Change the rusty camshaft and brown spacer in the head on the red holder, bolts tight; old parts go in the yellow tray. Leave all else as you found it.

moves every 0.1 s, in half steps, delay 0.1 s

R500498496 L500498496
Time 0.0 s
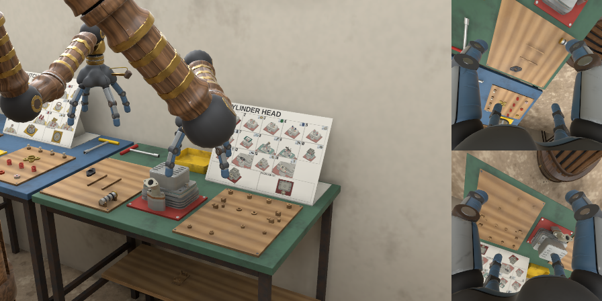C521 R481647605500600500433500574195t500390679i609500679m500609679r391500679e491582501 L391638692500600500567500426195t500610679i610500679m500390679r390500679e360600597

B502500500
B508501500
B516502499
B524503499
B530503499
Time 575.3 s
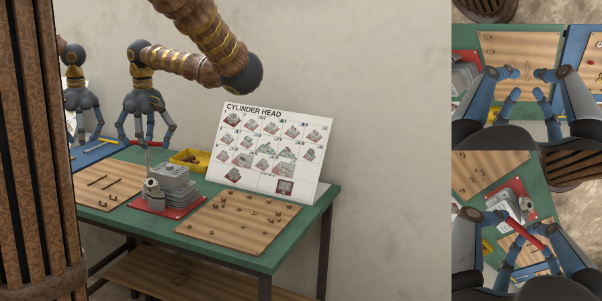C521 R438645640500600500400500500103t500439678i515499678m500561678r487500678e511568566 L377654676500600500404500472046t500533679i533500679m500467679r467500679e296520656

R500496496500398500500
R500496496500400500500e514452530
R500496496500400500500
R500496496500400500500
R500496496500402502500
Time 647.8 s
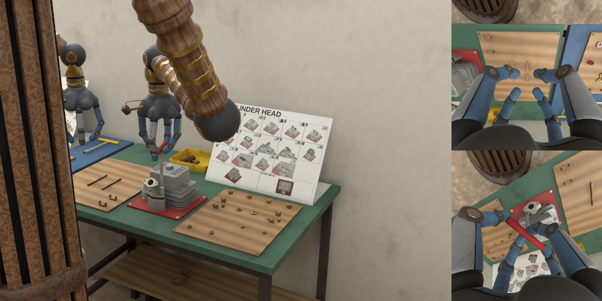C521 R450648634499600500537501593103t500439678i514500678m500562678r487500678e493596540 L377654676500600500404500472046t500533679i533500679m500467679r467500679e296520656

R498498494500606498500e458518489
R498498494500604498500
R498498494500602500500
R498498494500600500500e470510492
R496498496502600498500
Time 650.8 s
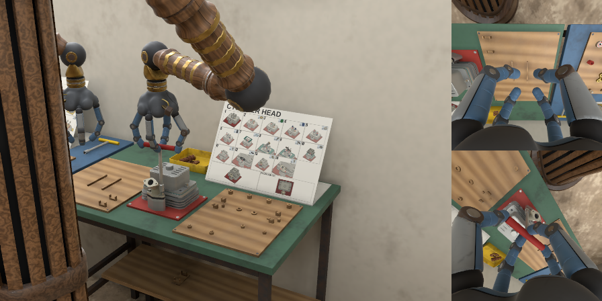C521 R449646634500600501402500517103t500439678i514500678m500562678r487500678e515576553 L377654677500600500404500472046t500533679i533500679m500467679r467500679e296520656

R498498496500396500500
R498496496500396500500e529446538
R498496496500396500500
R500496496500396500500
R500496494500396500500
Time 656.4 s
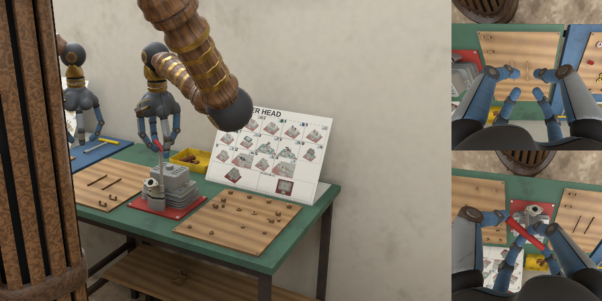C521 R449646634500600500446500584103t500439678i514500678m500562678r487500678e507586547 L377654676500600500404500472046t500533679i533500679m500467679r467500679e296520656

R498496498500400500500e541452535
R496496496500398502500
R498498496500398502500
R498498496500406500500e531452534
R500498498500442500500
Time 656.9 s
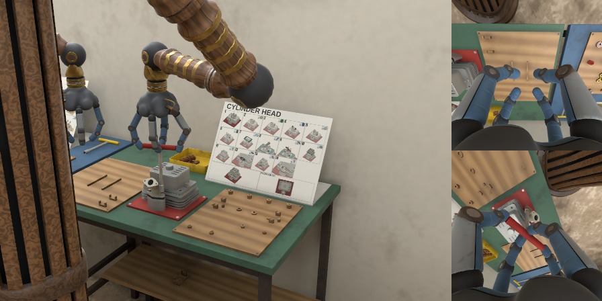C521 R449646634500600500400500502103t500439678i514500678m500562678r487500678e518573555 L377654676500600500404500472046t500533679i533500679m500467679r467500679e296520656

R500502498
R498506496500498502500
R500506496
hold
hold
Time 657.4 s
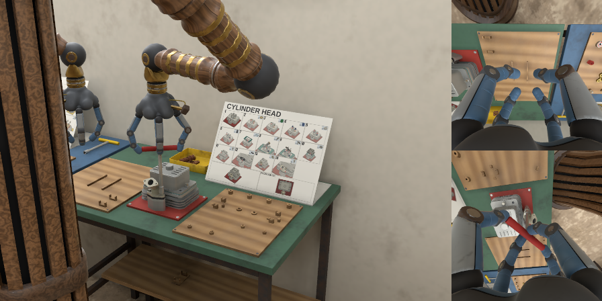C521 R449647634499600500401499485103t500439678i514500678m500562678r487500678e518572555 L377654676500600500404500472046t500533679i533500679m500467679r467500679e296520656

hold
R500494498
R500490496
R500490496
hold
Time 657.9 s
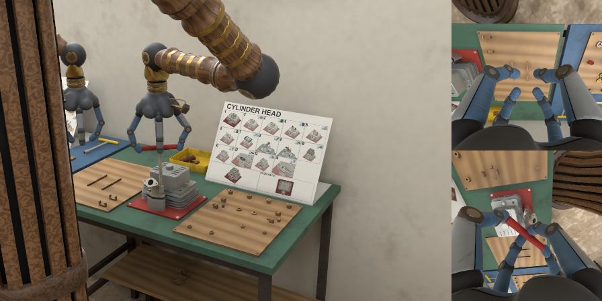C521 R449646634499600500401499485103t500439678i514500678m500562678r487500678e519572555 L377654677500600500404500472046t500533679i533500679m500467679r467500679e296520656

R500498498
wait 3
R500498496
R502500494
R502504494
R500506496
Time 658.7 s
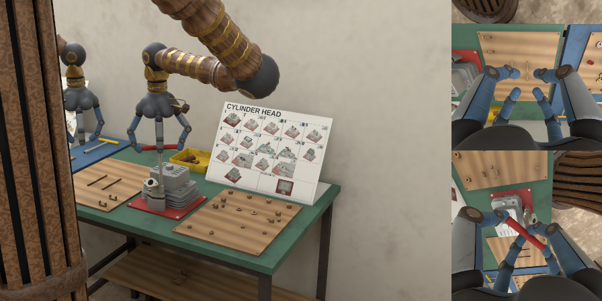C521 R449647634499600500401499485103t500439678i514500678m500562678r487500678e518572555 L377654677500600500404500472046t500533679i533500679m500467679r467500679e296520656

R500504498
hold
hold
hold
R498498496500544498500
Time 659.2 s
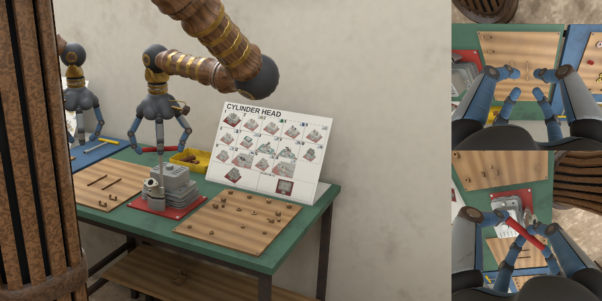C521 R449648634499600500401499485103t500439678i514500678m500562678r487500678e518572555 L377654677500600500404500472046t500533679i533500679m500467679r467500679e296520656

R498500496500588498500
R498500496500600498500
R500500496502600500500e462540477
R500500498502600500500
R500500498500600500500
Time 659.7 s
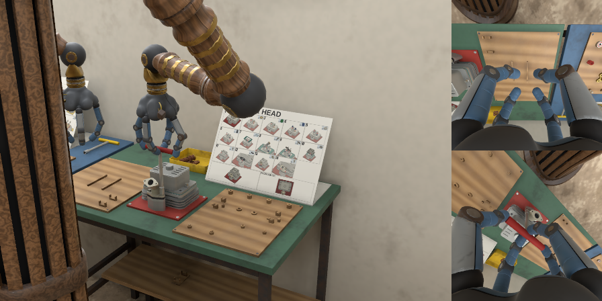C521 R449648634500600500428500569103t500439678i514500678m500562678r487500678e508584548 L377654676500600500404500472046t500533679i533500679m500467679r467500679e296520656

R500500496500600500500
R500500496502600500500e456534479
R500500496502600500500
R500500496502600498500
R500500496502600498500e456522485
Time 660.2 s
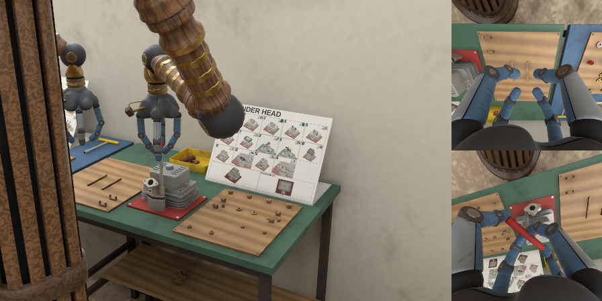C521 R449648634500600499516501599103t500439678i514500678m500562678r487500678e495594541 L377654676500600500404500472046t500533679i533500679m500467679r467500679e296520656

R500500496502600500500
R500500496502600500500
R500500496502594498500
R500500496500558498500
R500500498500520500500t501530491i467500476m499458486
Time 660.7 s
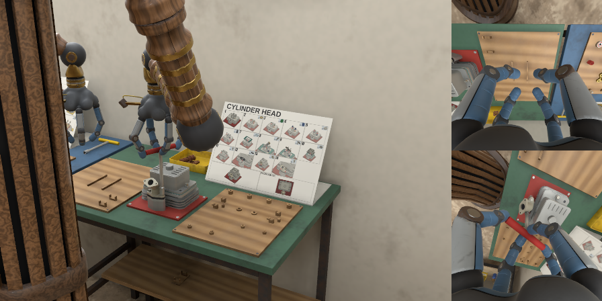C521 R449648634500600499583500555103t500439678i515500678m501562678r487500678e485599538 L377654676500600500404500472046t500533679i533500679m500467679r467500679e296520657

R500500498502504500500
hold
R500500496502506500500
R500500498500536500500e496500504
R500500498500562498500
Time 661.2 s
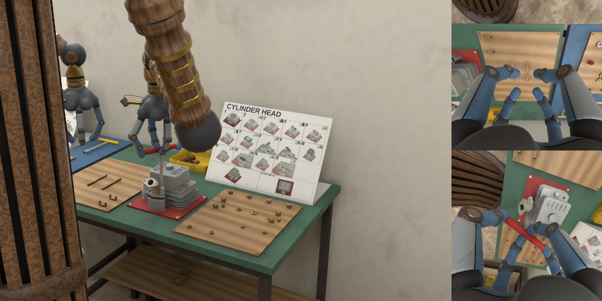C521 R449648634500600500590501544103t500439678i515499678m501562678r487500678e484599537 L377654676500600500404500472046t500533679i533500679m500467679r467500679e296520657

R500500496500546498500
R500500496502518500500
Rt501530491m497458486r531500477
hold
R500500498500500500500 L504496496502502500500
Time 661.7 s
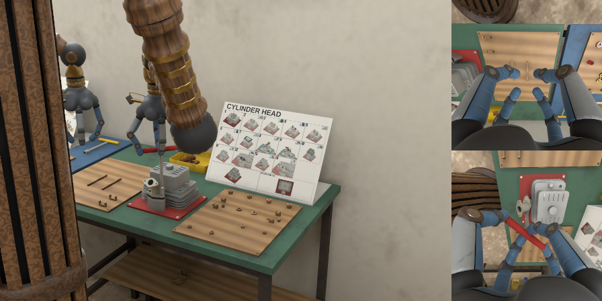C521 R449648634500600500596500526103t500439678i515499678m502562678r488500678e482600537 L377654676500600500404500472046t500533679i533500679m500467679r467500679e296520657

R500498498500490500500 L516492494504506498500
R500496498500482500500 L530486490504510496500
R500490498500488500500 L544480487506512492500
R500482498 L554474485510514492500
R500464496 L562472483512518490500
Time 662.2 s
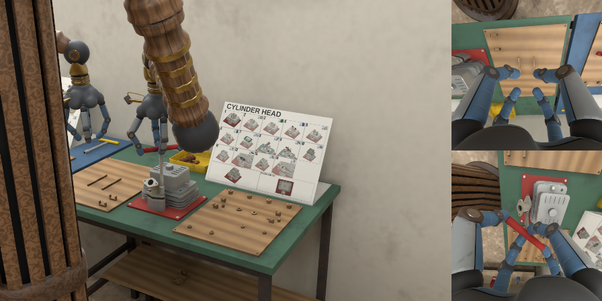C521 R449646634500600500594500535103t500439678i514500678m500562678r487500678e483599538 L387650675505600505402506481046t500533679i533500679m500467679r467500679e298521658

R500444496 L568470481512520490500
R500426496 L572468481512520488500
R504418498502498500500e537474535 L574468481512522488500
R524424504508486504500e552476521 L574470481514522488500
R552440509514474510500e550488493 L574470481514524486500
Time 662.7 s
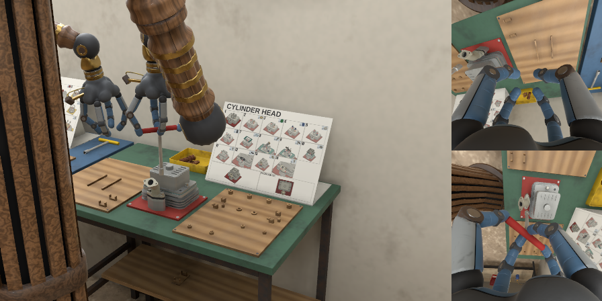C521 R451627635499600503592500539103t500439678i514500678m500562678r487500678e490595542 L407641670518597514402517503046t500533679i533500679m500467679r467500679e302526661

R576462513520462518500 L576470479514524486500
R592478517524454522500 L574472477514524486500
R594486519528450522500 L572474479516526486500
R588488523530450522500 L572474481516526486500
R578492527530450522500 L570476483516526484500
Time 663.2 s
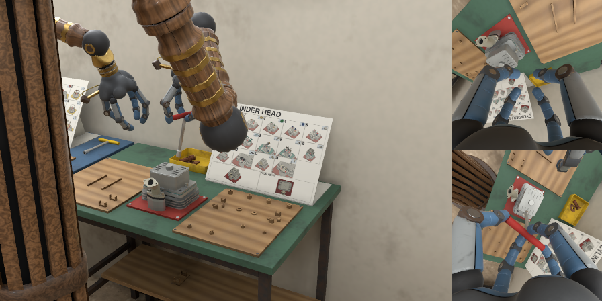C521 R474621641475594522566501575103t500439678i514500678m500562678r487500678e501596530 L428634665534592520408528529046t500533679i533500679m500467679r467500679e308531665

R572496531530450522500 L568478485516528484500
R564502531530450522500e550476499 L568480483516528484500
R558504531530450522500 L570480481518530484500
R556506531530450522500 L570480481518530482500
R550506531528452522500 L568480481518530482500
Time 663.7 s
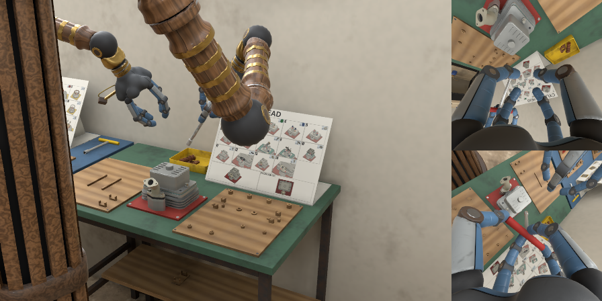C521 R491622650444579526525485596103t500439678i514500678m500562678r487500678e514590531 L448628661553582521426533558046t500533679i533500679m500467679r467500679e315536669

R538504527524462518500 L566482483518530482500
R528502518518474512500 L566484483516530484500
R512500506510486506500 L558484485514526484500
L548484487514522486500
L536488487512518490500
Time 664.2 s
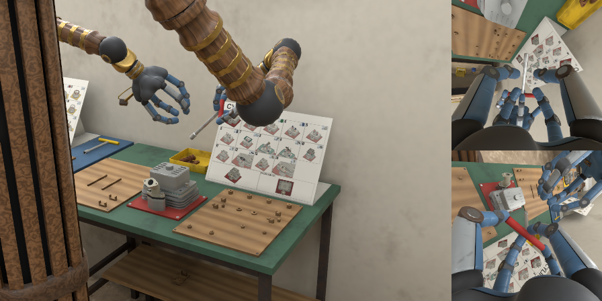C521 R497622655431569523505474596103t500439678i514500678m500562678r487500678e519583538 L466624658569570516448533579046t500533679i533500679m500467679r467500679e322539672

L526492490508514492500
L516496494
R502498498 L508498496
L502498498500500498500
L500498498
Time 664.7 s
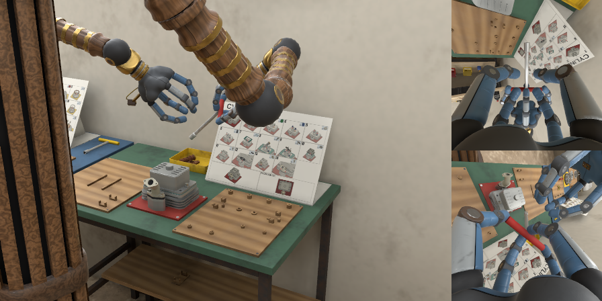C521 R497622655432569523505474596103t500439678i514500678m500562678r487500678e519583537 L470623656573567514455532583046t500533679i533500679m500467679r467500679e324540673

R498498496
hold
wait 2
L512510498t500499500i499500500m500501500r502500500
L526522502502502498500t500494498i491500497m500508497r509500497
L532528504502502496500t500498500i498500500m500502500r502500500
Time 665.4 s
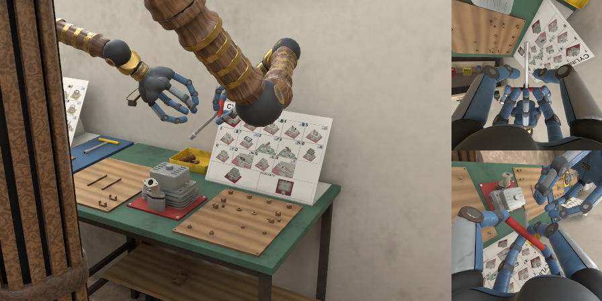C521 R497622655432569523505474596103t500439678i514500678m500562678r487500678e519583537 L472624657573567514455532584045t500532679i532500679m500468679r468500679e327543673

L534528501t500496498i493500497m500506497r507500497
L530526502t500490496i486500494m500514494r514500494
L526522502t500499500i499500500m500501500r501500500
L522518502t500498499i496500498m500504499r504500498
L518514498502502498500t500506503i510500504m500491504r490500504
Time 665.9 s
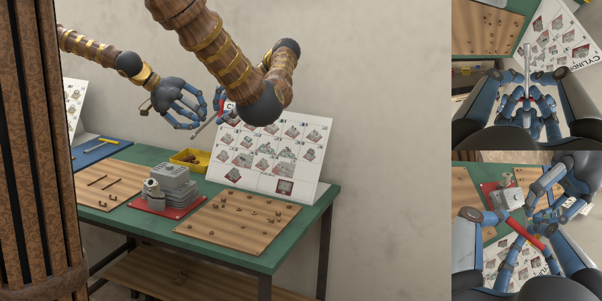C521 R497622655432569523505474596103t500439678i514500678m500562678r487500678e519583537 L480632658574565514456532584027t500525676i522500675m500478675r479500675e334550673

L510508498m500493503
L502502498500500500500
hold
Lt500498501i499500501m500501501r501500501
Lt500496501i496500501m500504501r504500501
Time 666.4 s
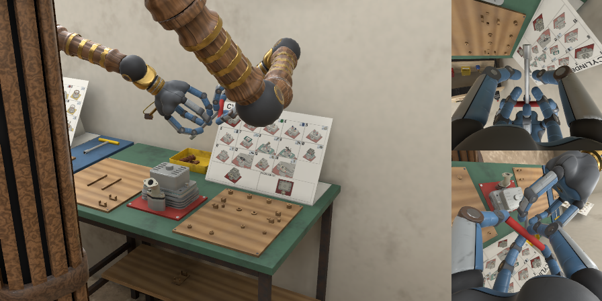C521 R497622655432569523505474596103t500439678i514500678m500562678r487500678e519583537 L482634658575565513457532584038t500529679i530500679m500470679r471500679e335551673

Lt500495500
Lt500494500i495500500m500506500r506500500
Lt500494500i494500500m500506500r506500500
Lt500495500i494500500m500506500r506500500
Lt500494499i494500499m500506499r506500499
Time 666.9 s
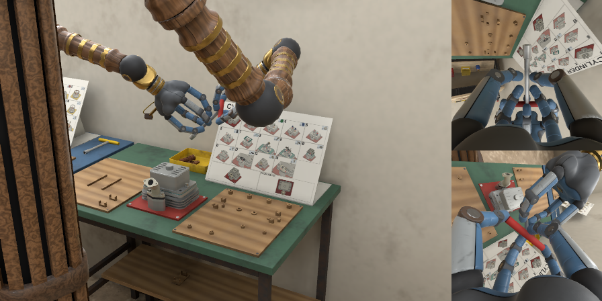C521 R497622655432569523505474596103t500439678i514500678m500561678r487500678e519583537 L482634658575565513457532584022t500520679i522500679m500478680r478500680e335551673

Lt500498499i494500499m500506499r507500499
L500498496i494500500m500506500
Lt500495497i493500496m500507496r507500496
Rt501530491i466500475m500458485r530500478 Lt500485492i480500487m500521487r521499487
Lt500485492i480500486m499520486r521499486
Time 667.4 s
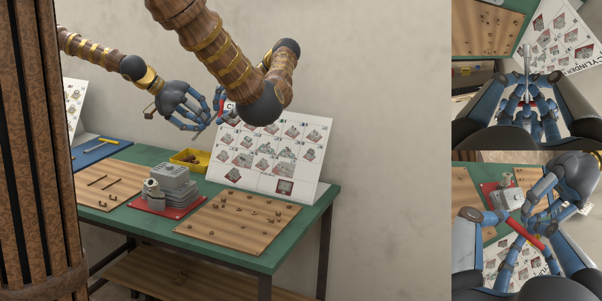C521 R497622655432569523505474596103t500439678i514500678m500561678r487500678e519583537 L482634658575565513457532584007t500514676i514499677m501487677r486502677e335551673

Li483501489m499517489r518498488
Lm498517488r518498488
Lt500488493i482502488m498518488r519497488
Li481502487m498519487r520497487
Lt500487492i480502486m498520486r521497486
Rt501523494i474500482m500468490r524500484 Lt500486491i479502485m498521485r521497485
Rt500508498i490500495m500488498r509500495 Li478502485m498522485r522497485
Rt500499500i501500500m500500501r499500500 Lt500485490i477502483m498523483r523497483
Rt500499500i501500500m500501500 Lt500486491i478503485m498522485r522497485
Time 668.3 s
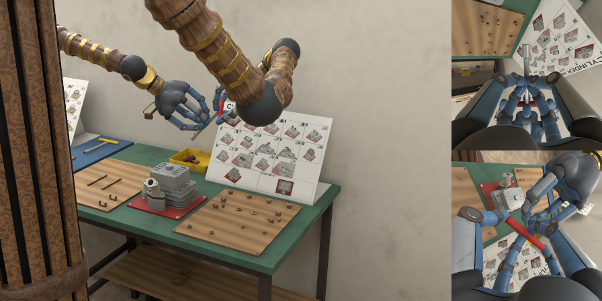C521 R497622655432569523505474596105t500438678i516500679m500563678r486500679e519583538 L482634658575565513457532584005t500512676i513497676m502487676r488503676e335551673

Rt500499500i501500499m500501500r499500499
Rt500498500i502500499m500502499r499500499
Rt500495500i507500499m500505500r493500499
Rt500488500i520500500m500511500r479500499
Rt500485500i529500501m500515500r470500500
Rt500483500i535500501m500517500r465500501
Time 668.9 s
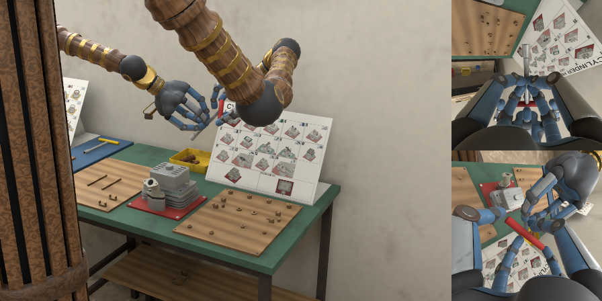C521 R497622655432569523505474596129t500425678i534500678m500574678r467500677e519583537 L482634658575565513457532584005t500512676i513497676m502487676r488503676e335551673

Rt500489501i532500501r469500502
Rt500496501i527500500m500505500r474500501
Rt500501500m501500500r482500500
Rt500503500m500497500
Rt500504500m500496500
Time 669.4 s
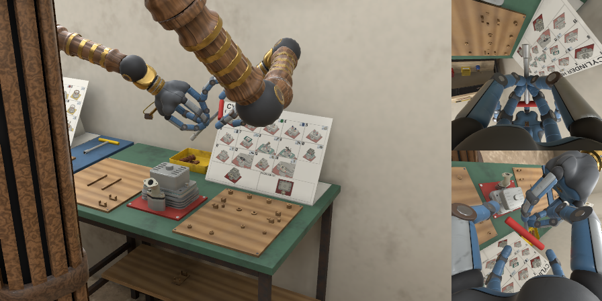C521 R497622655432569523505474596148t500416679i570500679m500584678r430500679e519583537 L482634658575565513457532584005t500512676i513497676m502487676r488503676e335551673

Rt500504500m500495500
Rt500505500m500495500
Rt500505500m500495500
Rt500505500m500495500
R502496496t500504500m500495500
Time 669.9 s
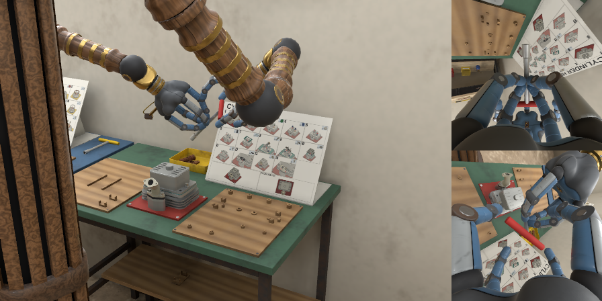C521 R497622655432569523505474596133t500424679i571500678m500577678r429500679e519583537 L482634658575565513457532584005t500512676i513497676m502487676r488503676e335551673

R514484492t500504500m500495500
R530468486t500503500
R542458473500498498500
R545456461500498494500
R539466439498498486500t500501500
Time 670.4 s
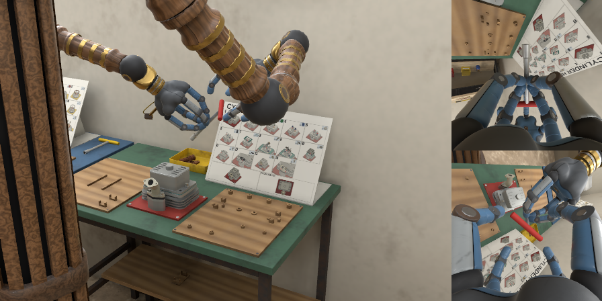C521 R505614650433571523504473596125t500428679i571500678m500572678r429500679e523582535 L482634659575565513457532584005t500512676i513497676m502487676r488503676e335551673

R533482417494496478500e517508454
R527490406492494476500e515512446
R525492404492494474500e527502438
R523494404492494474500e549484429
R525494404492494474500e565466423
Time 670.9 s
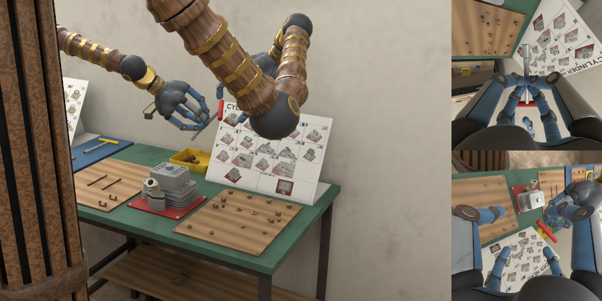C521 R513611626451586517496479598124t500428679i571500678m500572678r429500679e528584516 L482634658575565513457532584005t500512676i513497676m502487676r488503676e335551673

R527494404492494474500e573452421
R525494408492494476500e575440425
R519496424492494482500e565442441
R511498446494496488500e549450461
R506498472496498494500e530468482
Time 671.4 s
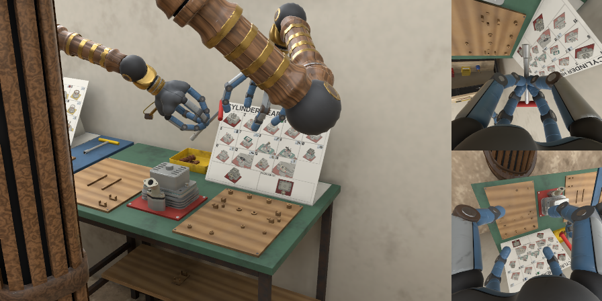C521 R519611604469594510489486598124t500428679i571500678m500572678r429500679e544572496 L482634658575565513457532584005t500512676i513497676m502487676r488503676e335551674

hold
R500500498
hold
hold
B505504500
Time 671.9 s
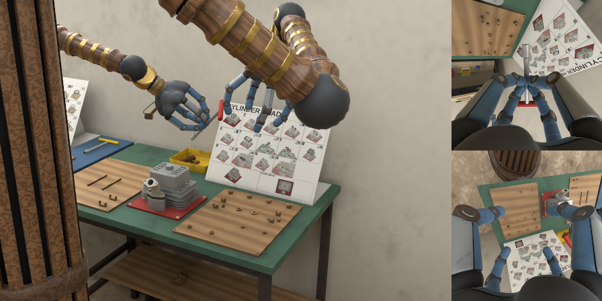C521 R520611603469595509488487598124t500428679i571500678m500572678r429500679e546570496 L482634659575565513457532584005t500512676i513497676m502487676r488503676e335551674

B516510500
B526516499
B530519499
Lt500484489i475503482m498525482r525497482 B528518500
R496498500 Lt500481488i472503479m498528479r528497479 B520512500
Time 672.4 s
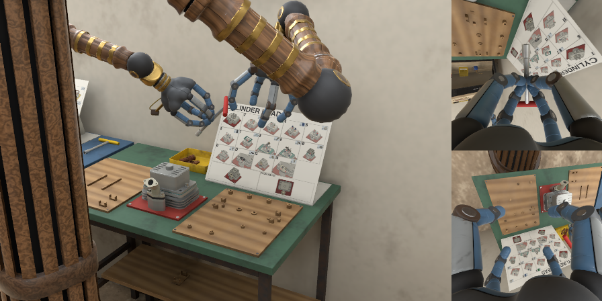C521 R525612619469595509488487598124t500428679i571500678m500572678r429500679e550570510 L488635674575565513457532584005t500512676i513497676m502487676r488503676e340551688

Lt500479485i469503475m498532475r531497475
hold
hold
Li469503476
hold
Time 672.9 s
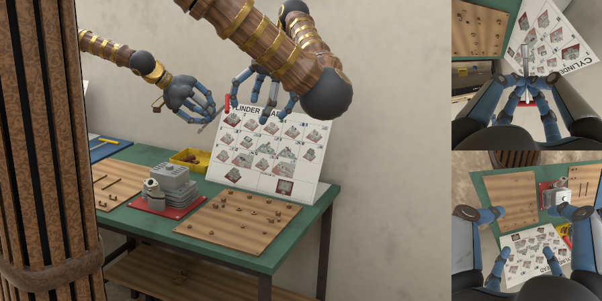C521 R524610617469595510488486598124t500428679i571500678m500572678r429500679e550570511 L487633672575565513457532585004t500511675i513497676m502487676r488503676e340551690

hold
hold
hold
hold
hold
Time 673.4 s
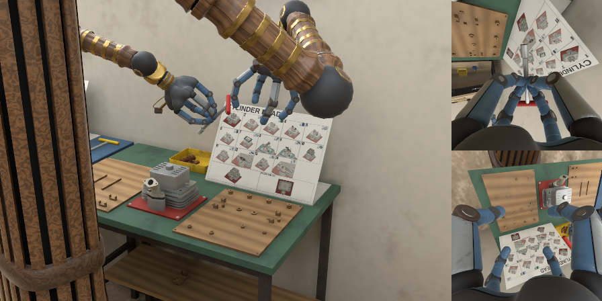C521 R525611620469595509488487598124t500428679i571500678m500572678r429500679e551570512 L488634675575565513457532584004t500511675i513497676m502487676r488503676e340551690

L478496506494486500500
L456500527486470500500
L435502543478456498500
L417502553474444498500
L409500559472438498500
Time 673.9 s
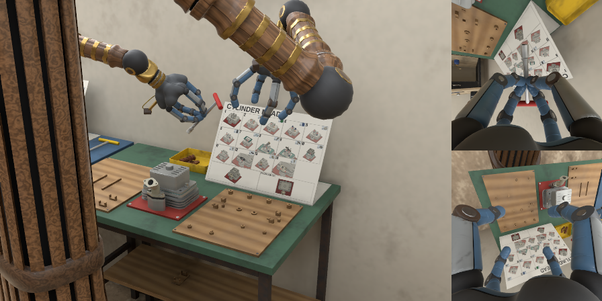C521 R525611619469595509488487598124t500428679i571500678m500572678r429500679e551570512 L474634684568568526434544561004t500511675i513497676m502487676r488503676e326557677

L411500557472438500500e451514443
L415506559470436500500e472486484
R502500498 L419512563470434500500e486468514
L425516569470434500500e496472520
L429520571470434500500e504474524
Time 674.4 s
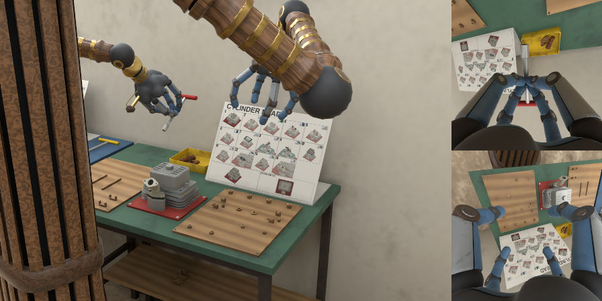C521 R525611619469595509488487598124t500428679i571500678m500572678r429500679e551570512 L450638703547578541415552497004t500511675i513497676m502487676r488503676e317553672

L433526571472434500500e510494514
L439528571472436500500e516520498
L445534571470436500500
L449538573470434500500
L453542575470434502500
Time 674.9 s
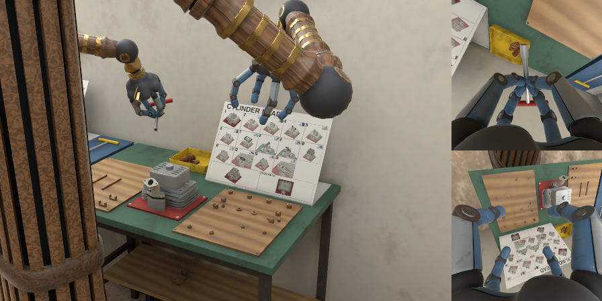C521 R524611619469595509488487598124t500428679i571500678m500572678r429500679e551570512 L433648724521591537437542434004t500511675i513497676m502487676r488503676e320558671

L455544577472436502500
L455546577472436500500e554534517
L455546575472436500500e560526525
L453546577472436500500e566522531
L455548575472436500500e578528527
